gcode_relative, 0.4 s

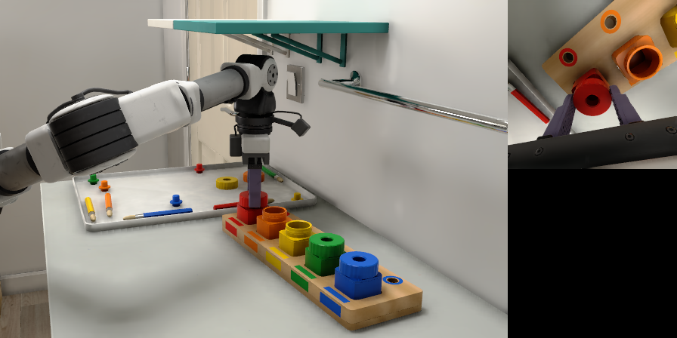R 727 -76 78, 0 1 -100, -32 -95 -1, 52. Base. Camera 355 -1025 402, 35 90 -26, 93 -36 1

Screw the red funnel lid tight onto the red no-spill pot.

G91 G1 X0.0 Y0.0 Z-0.6 A-0.2 B-0.2 C-45.2 S47.8
